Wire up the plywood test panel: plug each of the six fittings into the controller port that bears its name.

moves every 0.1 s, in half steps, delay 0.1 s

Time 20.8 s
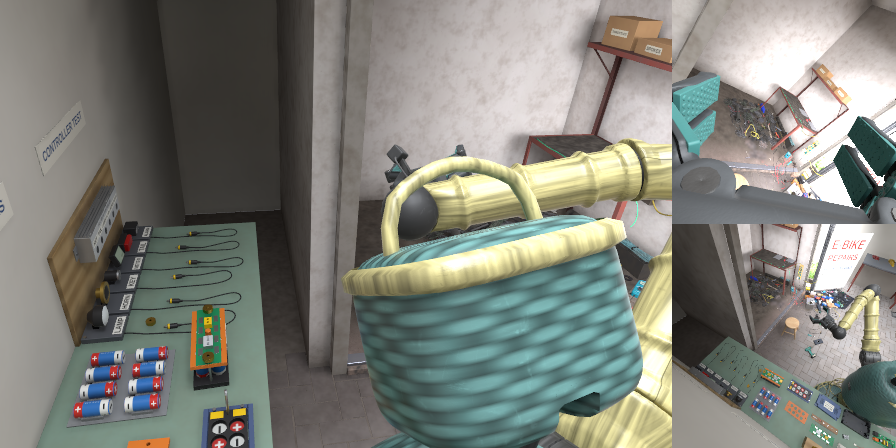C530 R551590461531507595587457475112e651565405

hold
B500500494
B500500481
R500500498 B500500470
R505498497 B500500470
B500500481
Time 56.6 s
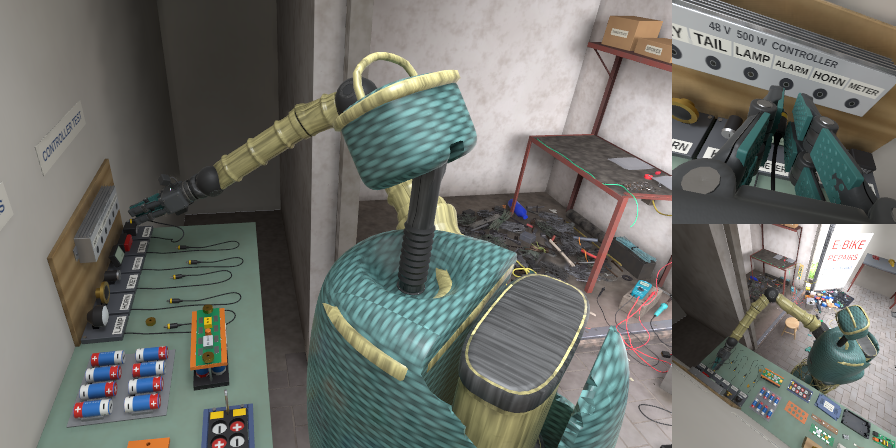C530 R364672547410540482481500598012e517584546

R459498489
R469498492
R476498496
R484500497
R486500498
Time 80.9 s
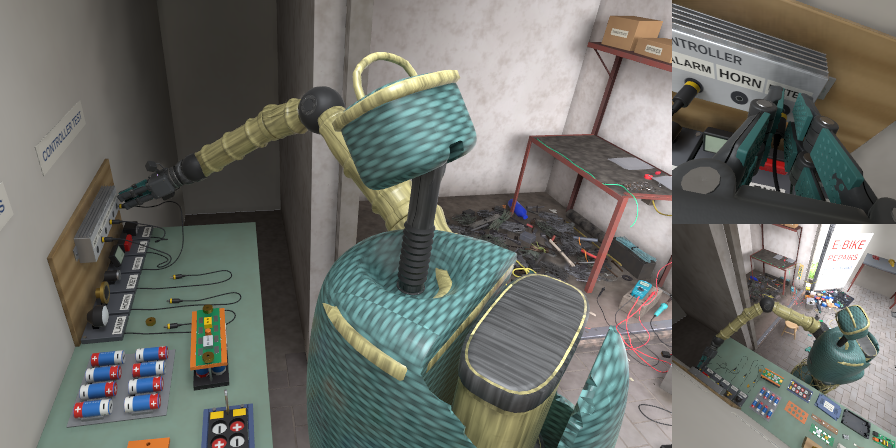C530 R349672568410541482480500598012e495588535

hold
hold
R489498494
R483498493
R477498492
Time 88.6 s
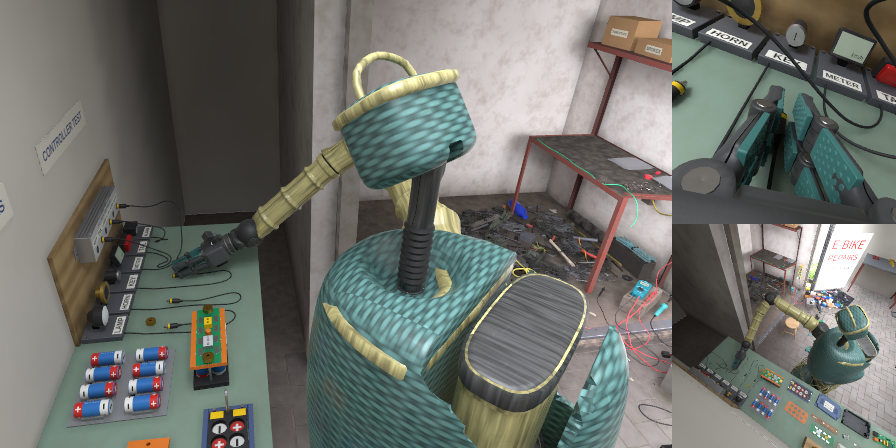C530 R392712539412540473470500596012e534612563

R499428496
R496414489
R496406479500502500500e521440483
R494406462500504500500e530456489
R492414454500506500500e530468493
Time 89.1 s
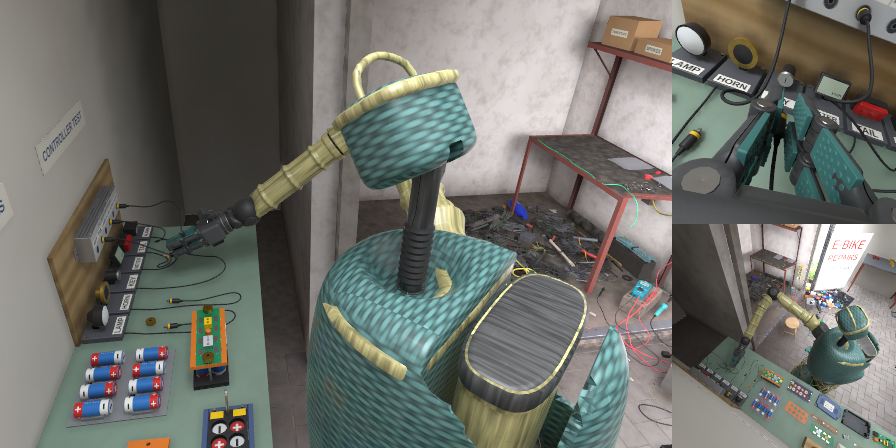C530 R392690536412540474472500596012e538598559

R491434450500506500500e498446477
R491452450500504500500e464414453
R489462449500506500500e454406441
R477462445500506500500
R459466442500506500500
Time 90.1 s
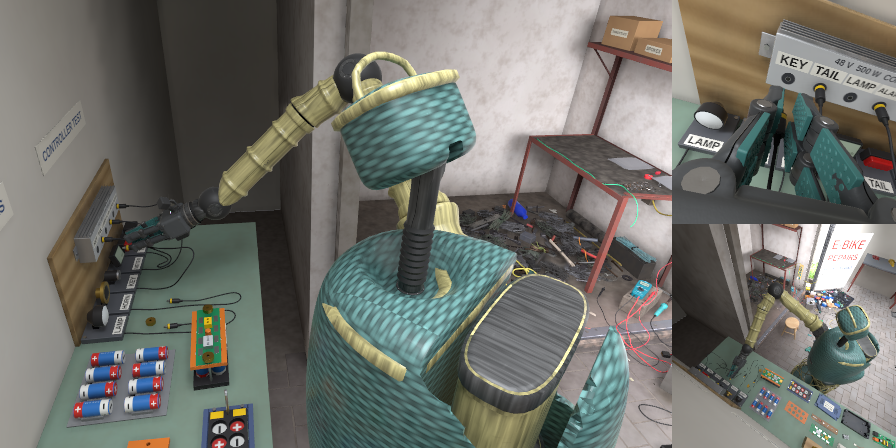C530 R375672512410540482480500598012e516568535

R493500495
hold
hold
hold
hold
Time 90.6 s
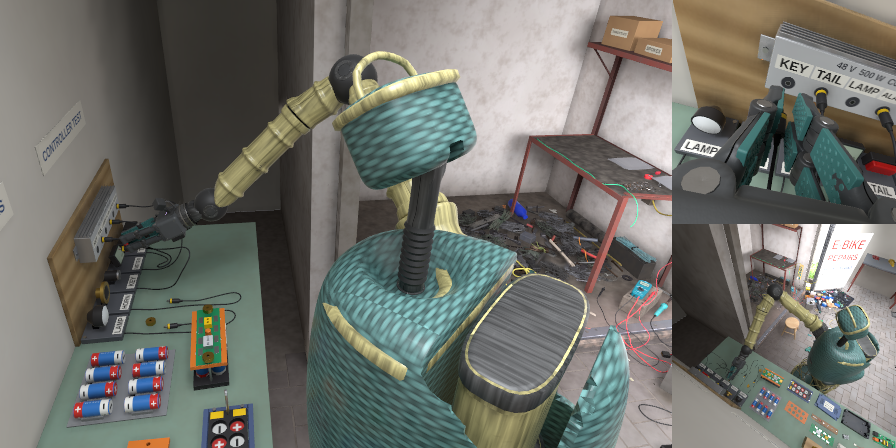C530 R373672511410540482480500598012e514568534

R490498500
R476498498
R464498496
R460500495502502500500
R465500494
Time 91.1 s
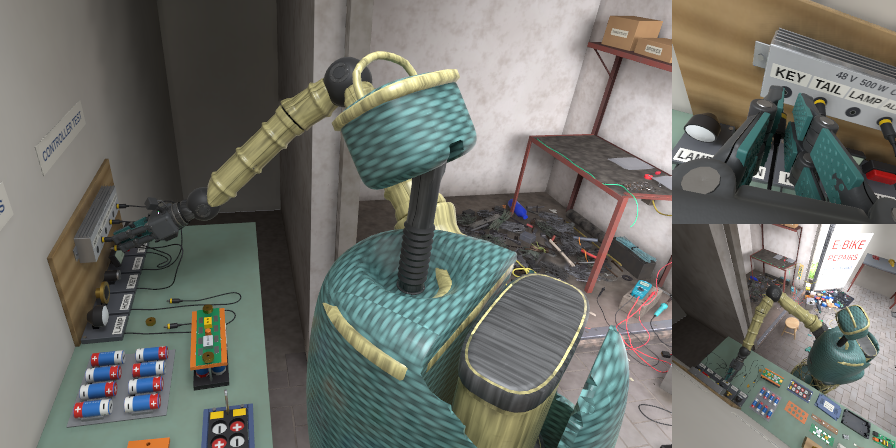C530 R368671511410540482480500598012e511570533

R469498492
R477498494
R484500497
R488498498
R491498496
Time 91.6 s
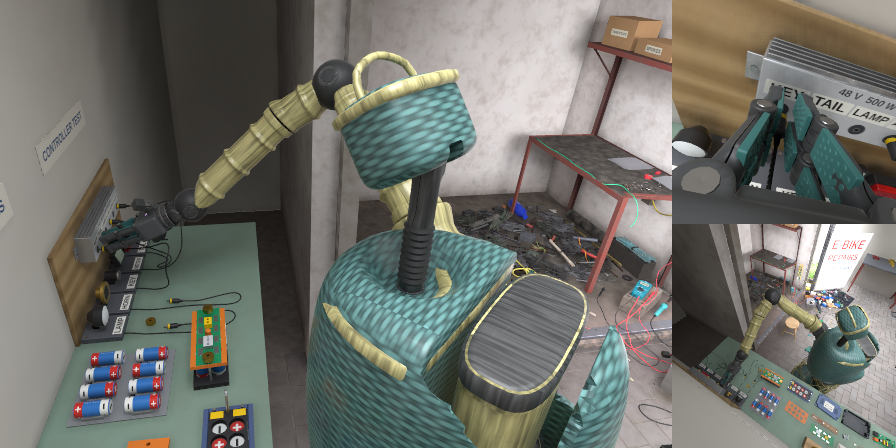C530 R361671509410540483481499598013e504571530

R492498497
hold
hold
hold
hold
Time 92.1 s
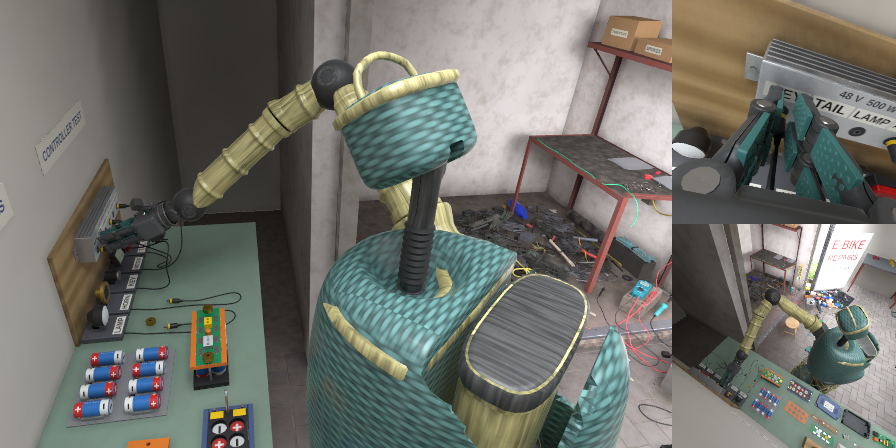C530 R360671509410540483481499598013e503571529

hold
R492500497
R489500496e499512508
R485500495e497514508
R481500495e489512502
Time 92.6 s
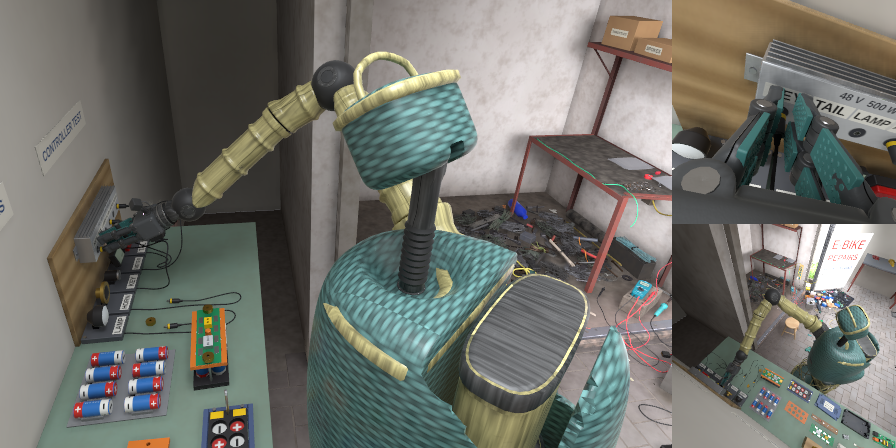C530 R360671509410541483481499598013e503571530

R477500494e484510497
R473500493e483508495
R473500493e483510495
Re483508493
hold
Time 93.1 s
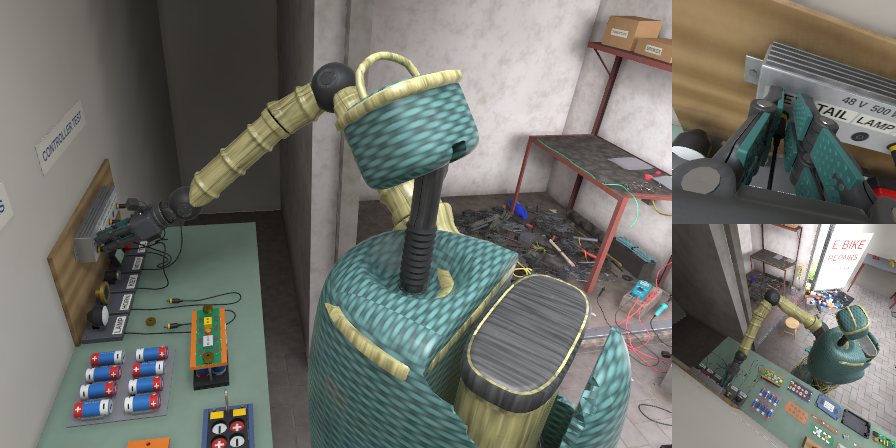C530 R358671509411542483481500598012e502573530

R474500495
hold
R476500496
R484500497
R492500499
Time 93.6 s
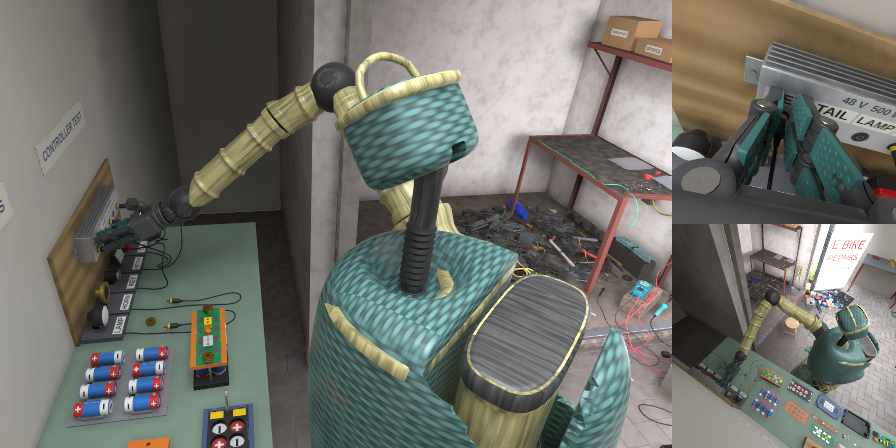C530 R358671509411542483481500598012e502572529

R498500500
R504500501
R504500501
hold
hold
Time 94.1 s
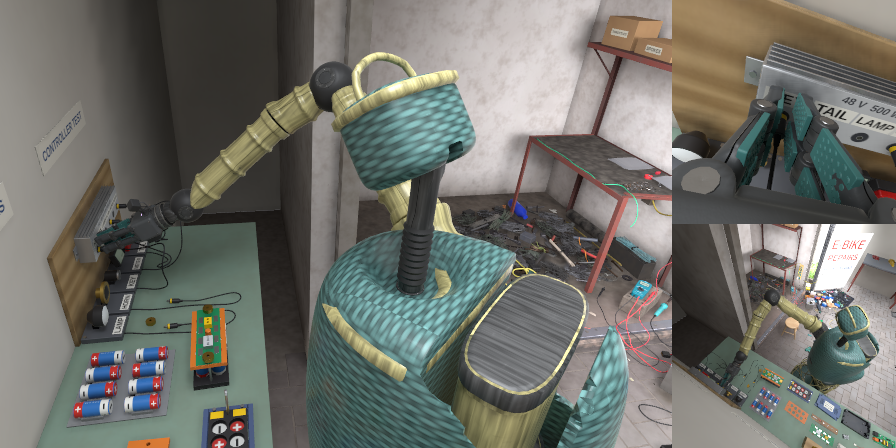C530 R359671509410540483481499598012e503572530

R502498500
R500498500500500498520
hold
R500500500500500500500
hold
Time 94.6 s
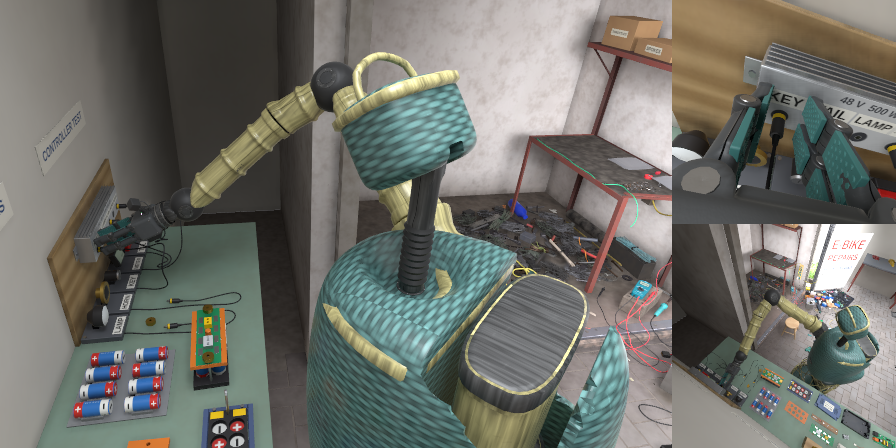C530 R359671509410540483481499598033e503572530

R502500500
R514492500
R532486504
R555482508
R575480513
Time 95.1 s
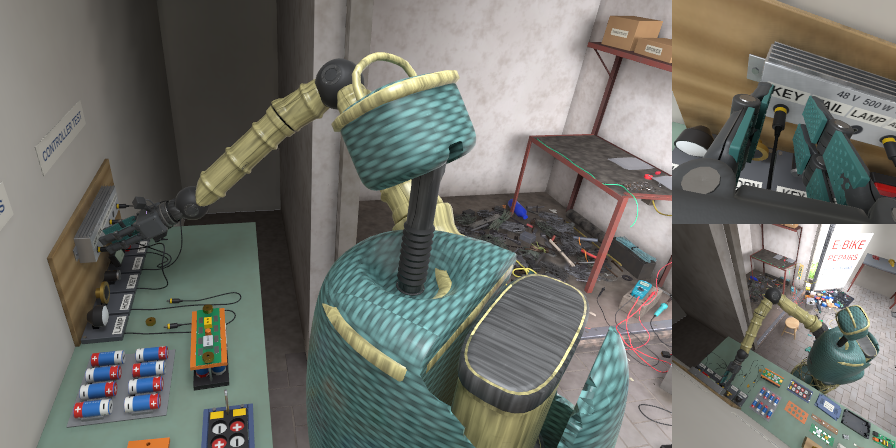C530 R364670510410540483481499598033e506570530

R591488512
R600504512500500500532
R598526507500502500500
R593546504500504500500
R583566501500506498500e511500506
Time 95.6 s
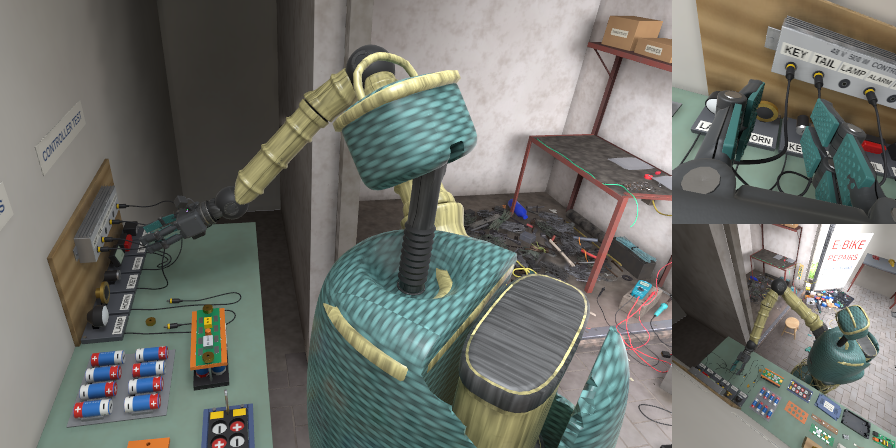C530 R389671513410540484482499598060e523563533

R572578496500508498500
R558590494500508500500
R540594493500506500500
R519590495
R507582497
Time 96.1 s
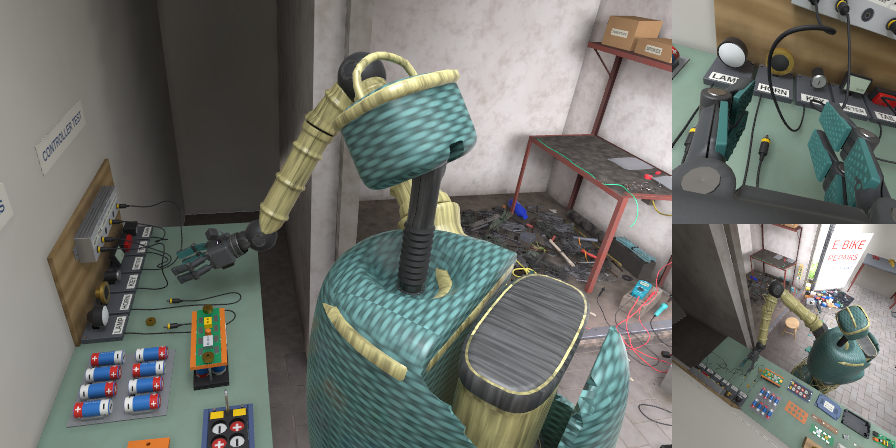C530 R405694512409540489488500599065e519567535

R498560498500502500500
R494536497
R494516497
hold
hold
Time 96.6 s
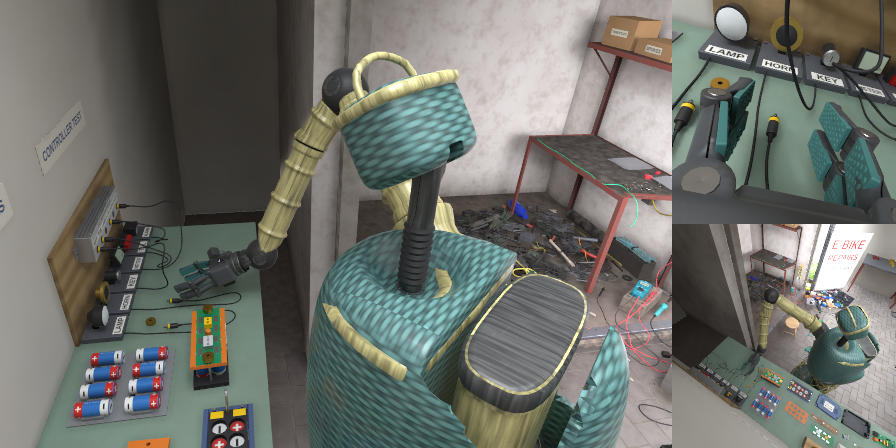C530 R405706512409540490489500599065e510577538

hold
hold
R492508497500500498460
R486518498500500498460
R482526497500500500461
R482528497
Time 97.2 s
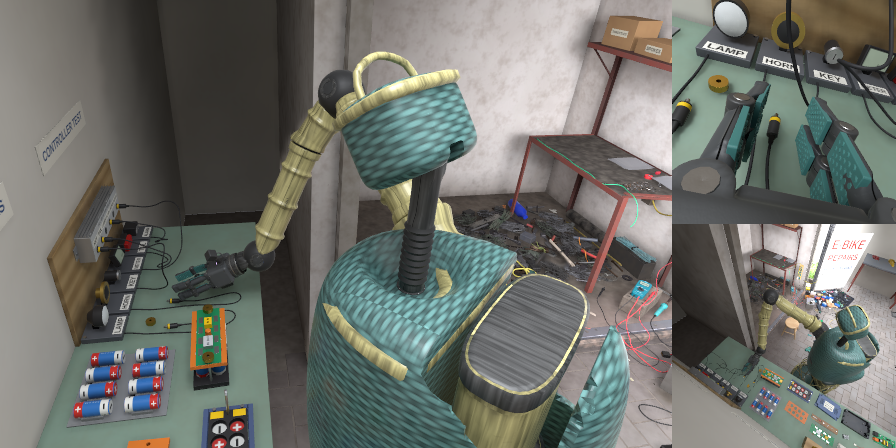C530 R403709511409540490489500599027e507578537

R486522498
R490516498
R494514499
R496514499
hold
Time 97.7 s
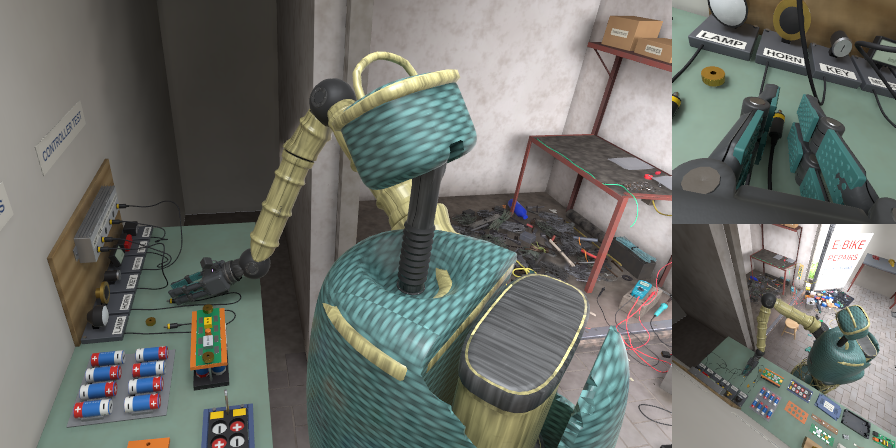C530 R400714511409540490489500599021e502583537

R498502500
hold
R498502500500500498479
hold
hold
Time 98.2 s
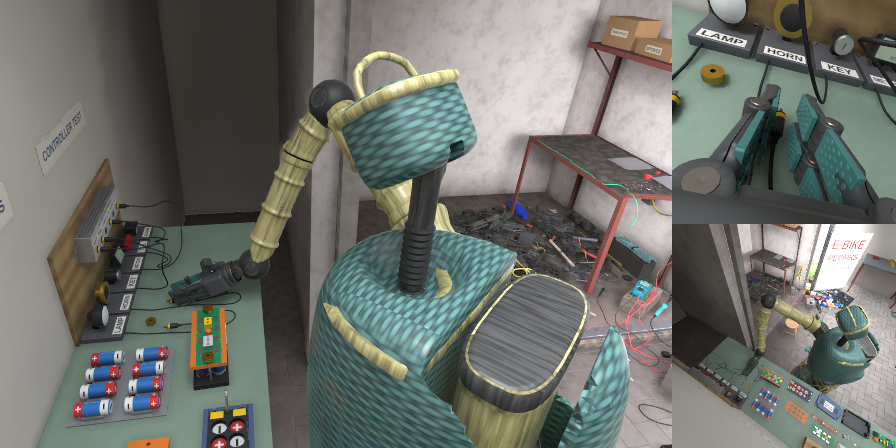C530 R399715511409541490489500599014e502584537

R500502500
hold
hold
R500486500
R498468500e519478497
R496444499
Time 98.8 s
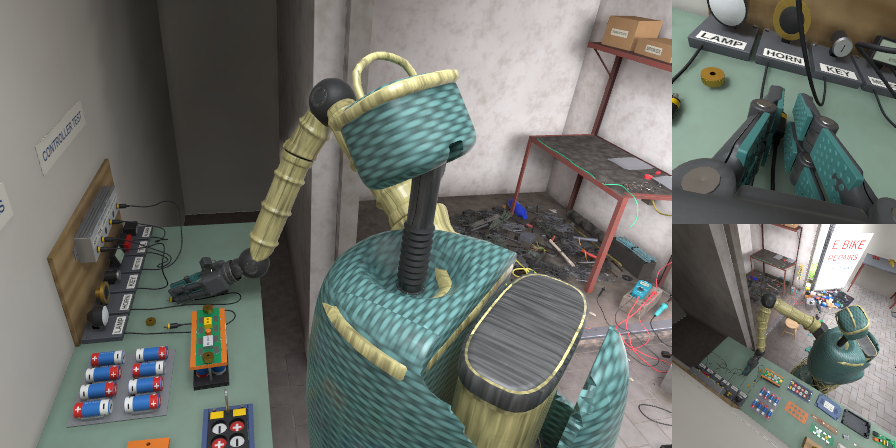C530 R399713511409541490489500599012e502583537

R495424503
R489412514
R485408528
R479416547500498500500
R476428565498496502500
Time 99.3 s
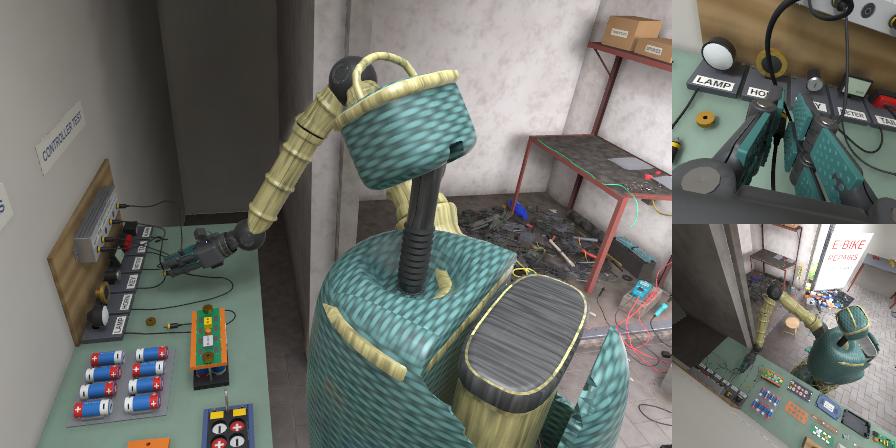C530 R396691515409541490489500599012e514569534

R472444578498494502500
R471456586500494500500e576554566
R471466582500496500500
R475472573500496502500
R478476565500496502500e556586561
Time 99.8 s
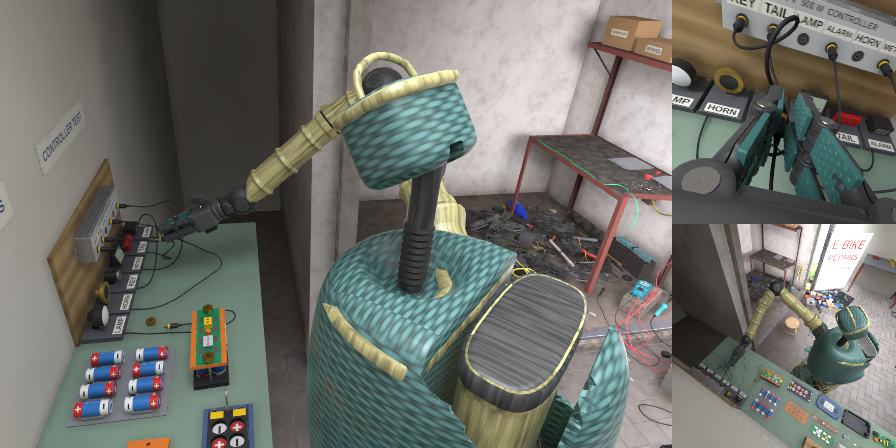C530 R388678537410541486485500599012e533578548

R482480558e529554534
R483484550502498502500e492498497
R481484541502498500500e464462473
R470480541500498498500
R452482550500498500500
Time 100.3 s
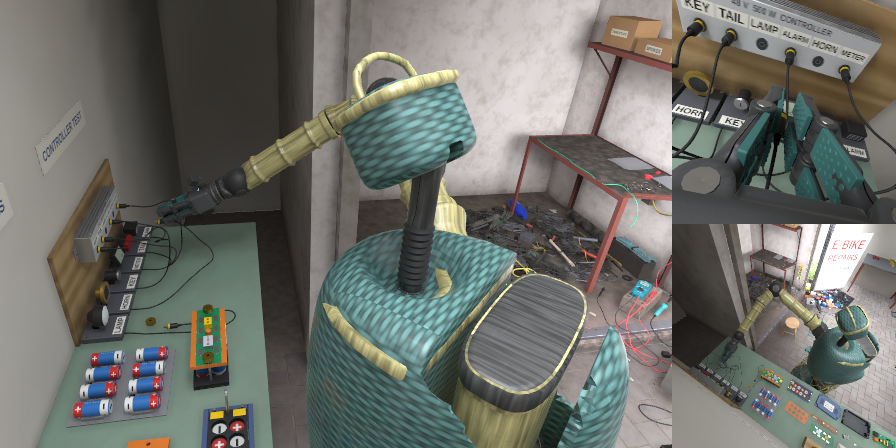C530 R383672552410540483482500598012e537585553

R435490545500498500500
R427500524
R434502505502500500500
R454504496
R473504493
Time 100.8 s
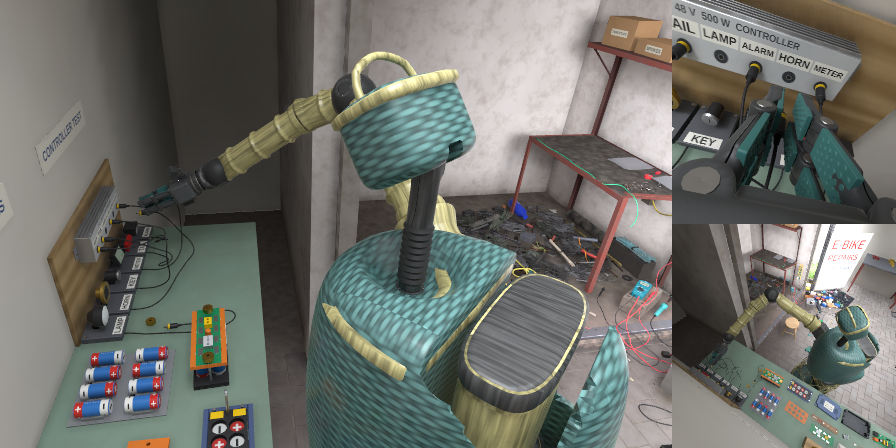C530 R366671559411541481480500598012e516581544

hold
hold
R500498498
hold
hold
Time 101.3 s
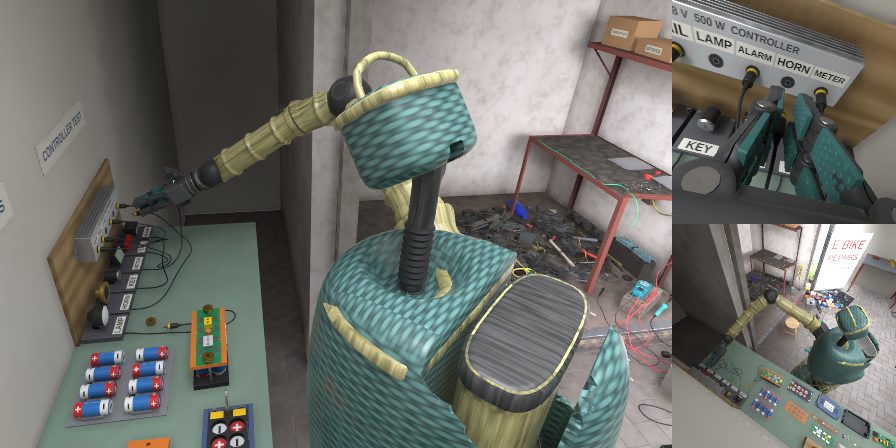C530 R364672558410540482480500598012e513583543

R502500500
hold
hold
hold
hold
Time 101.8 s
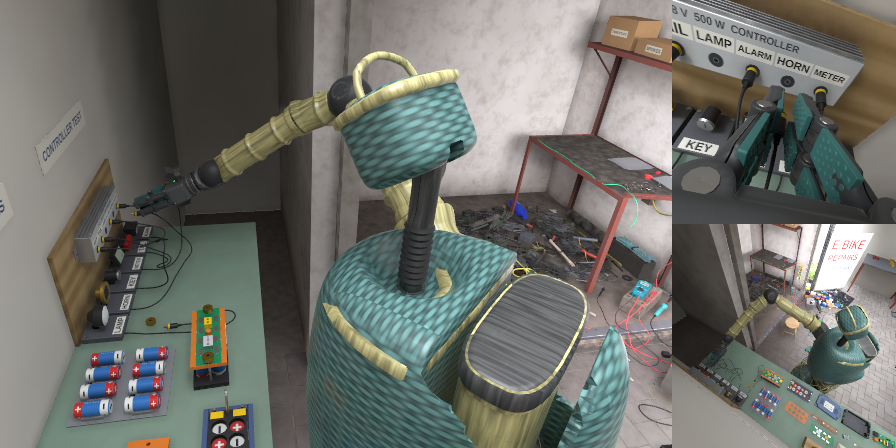C530 R364672559410540482480500598012e513583543

hold
hold
R488498498
R474498495
R463498493
R459496493
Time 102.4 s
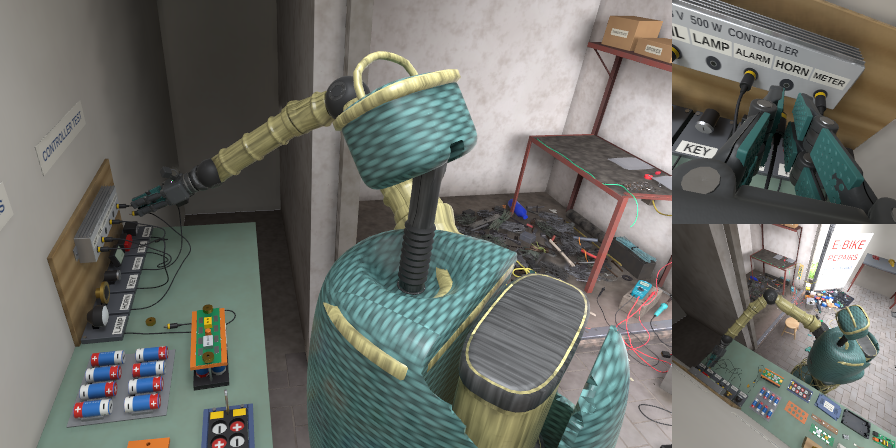C530 R362672558410540482480500598012e511583542

R463498493
R471500493
R479500494
R485498495500500502500
R487498496
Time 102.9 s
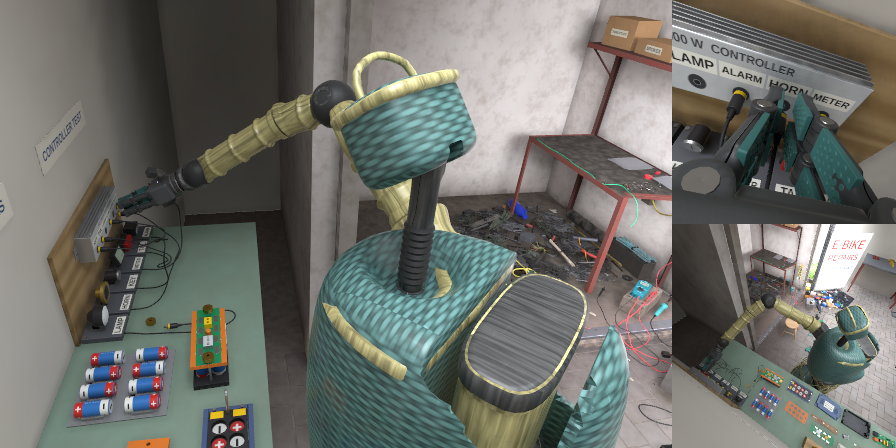C530 R353672557410540482480500598012e502585538

R488498498
R490498498
hold
hold
hold
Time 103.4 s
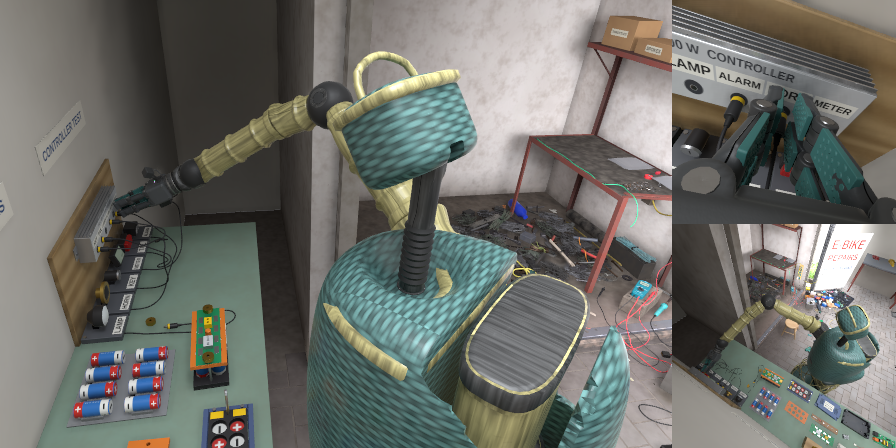C530 R351671556410541481480500598013e500585537

R494498497
R491498496
R487498496
R481498495
R479498494
R479498494
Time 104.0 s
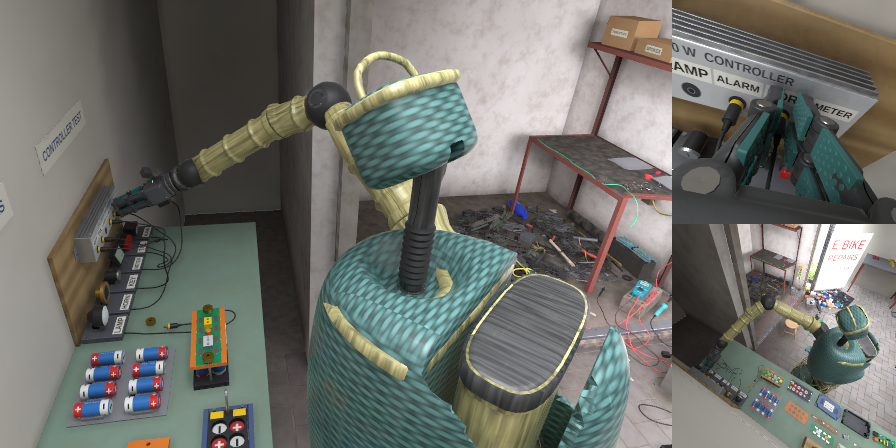C530 R350671556411541482480500598013e499585537

R473500493
R471500493
hold
hold
R483500495
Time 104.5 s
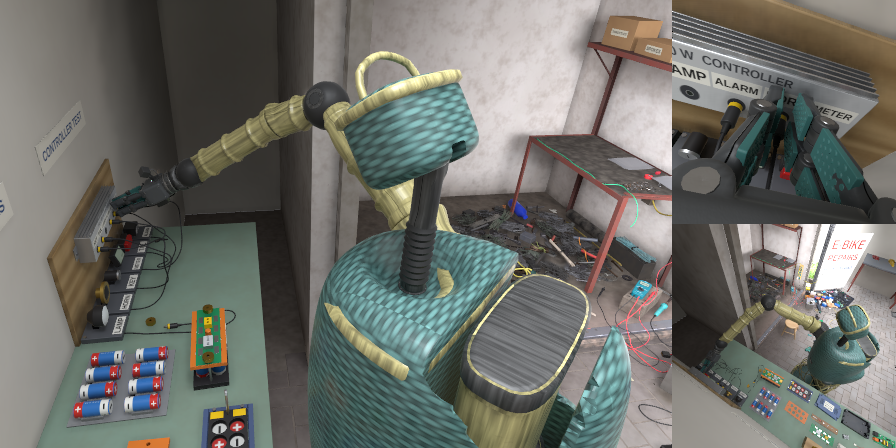C530 R349671556411542482480501598013e498585535

R491500496
R498500498
R502500498
R504500499
hold
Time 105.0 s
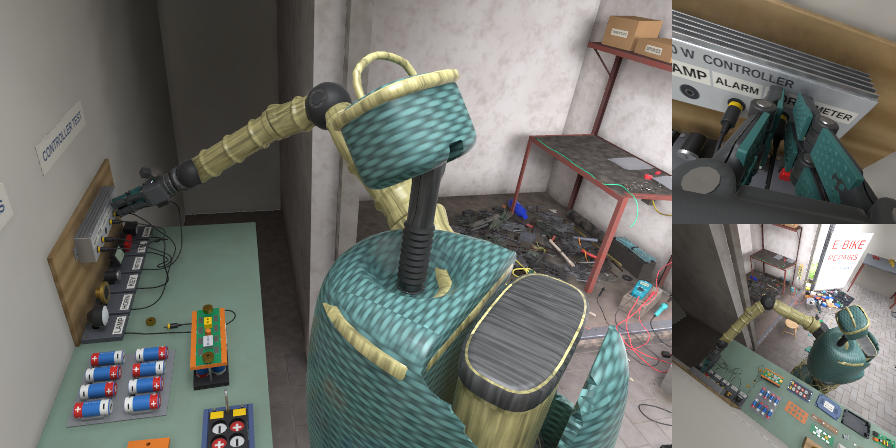C530 R349671556410540482480500598013e500586537

R502500498
hold
hold
R502500498
R500500498500500500519
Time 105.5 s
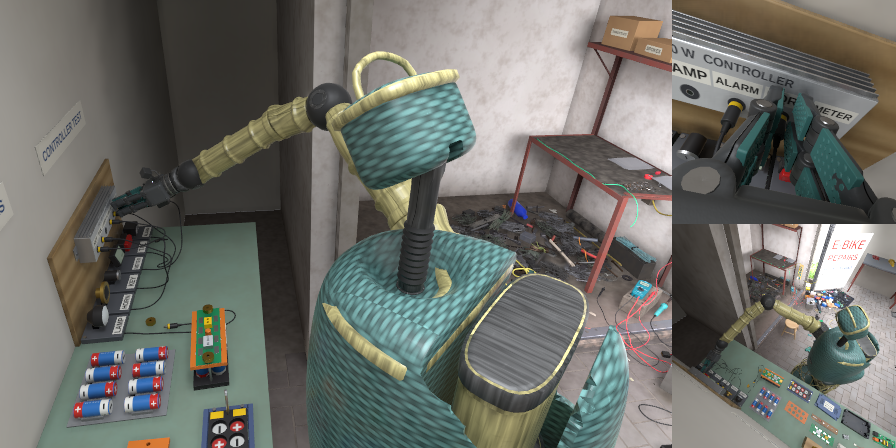C530 R349671556410539482480500598013e500586538

hold
hold
hold
R502498500
R514492502
R530488503e522478500
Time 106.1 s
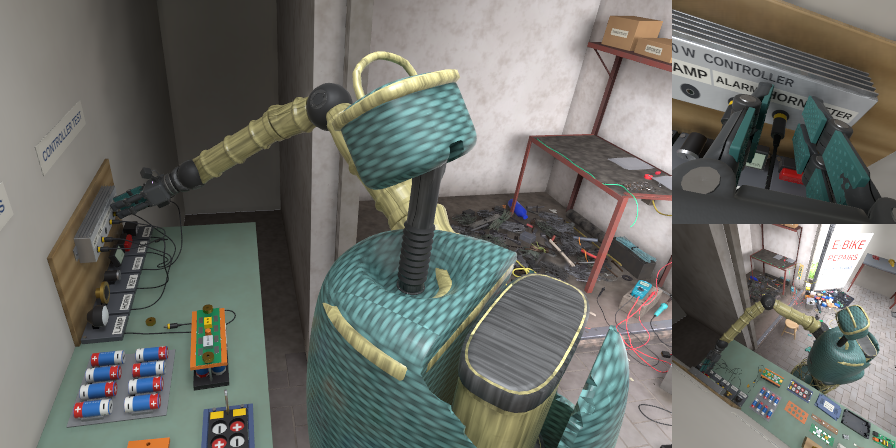C530 R350671556410539482480500598032e501586538

R555482502e545468508
R574478495e571466521
R587486477e590472530
R591498455498498498500e596484533
R588508440500494498500
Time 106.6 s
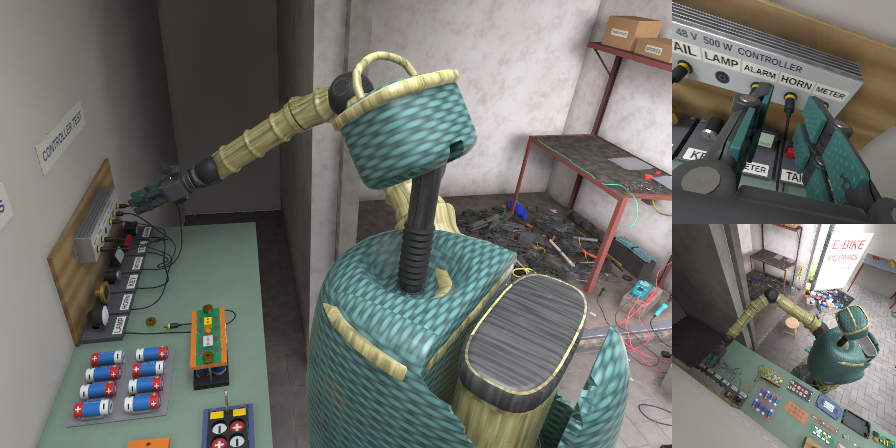C530 R366667555410539482481500598032e516580543

R580516429500488498516
R571524421501484496500
R562534415501480494500
R553538410501478494500
R547540407503476494500
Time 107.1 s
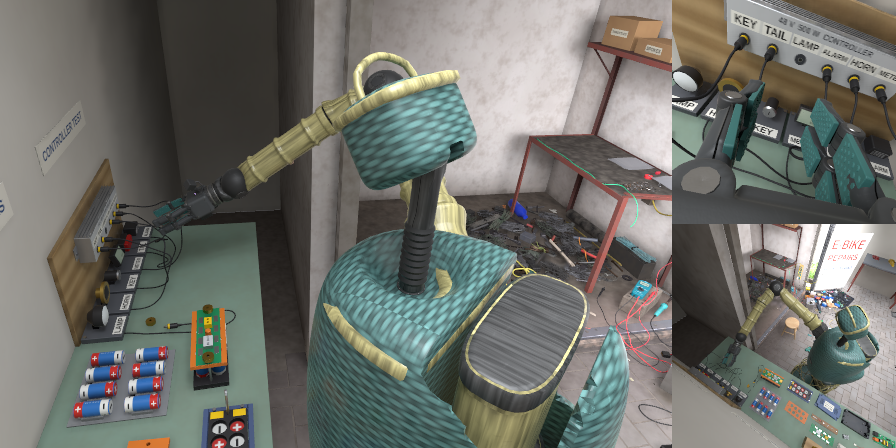C530 R387673535413542473471500596048e535580550

R545542406503474494500e479480482
R543542406501472494500e471478479
R541544406501474494500e471486483
R541548408501476494500e468496488
R534556413501478494500e466514498
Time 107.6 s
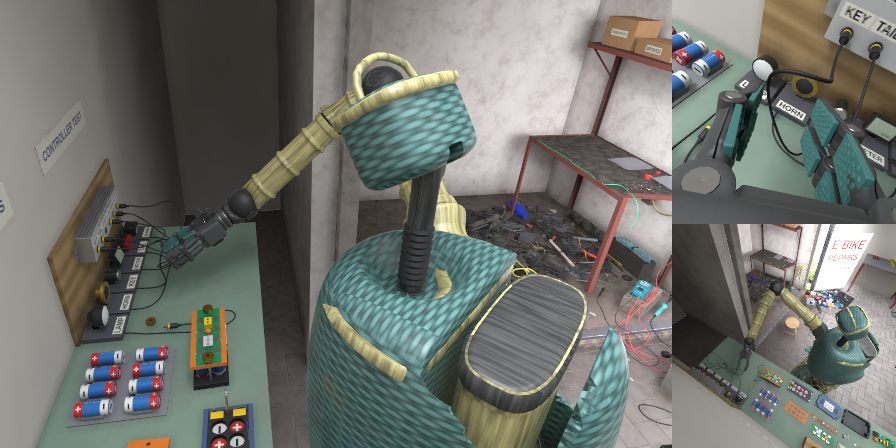C530 R400684510423547456450499586048e533577547

R524566421503482494500
R512570435503488496500
R502566452500492498500
R497550469
R495532483
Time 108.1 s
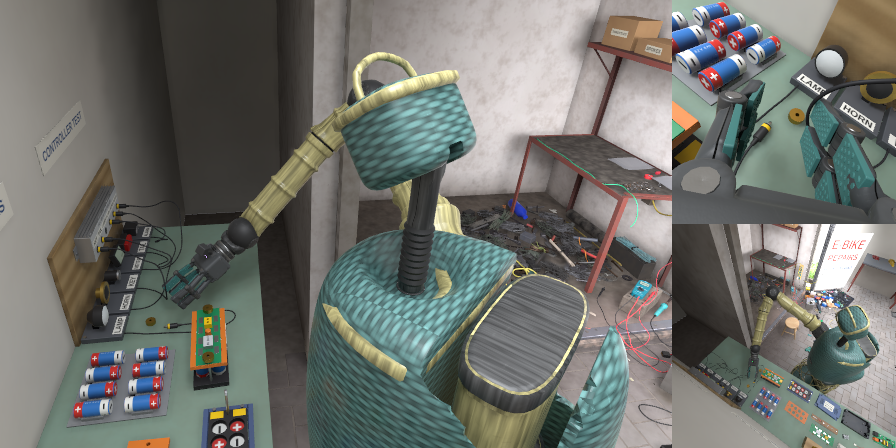C530 R405701491432550447438500579048e525588551

R499516492
R501504496
hold
hold
R511494508
